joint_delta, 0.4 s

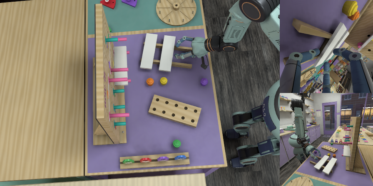R joints 49 50 123 -38 -53 6, 420 -340 62, 77 -19 -61, 59 -14 80, 43, tips 0 -29 146, 25 15 146, -25 15 146. Torso joints 302. Base. Camera 573 342 1368, 3 -35 -94, -100 6 -6

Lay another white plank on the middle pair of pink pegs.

R481533462521506499501i500500500m500500500 B500500500
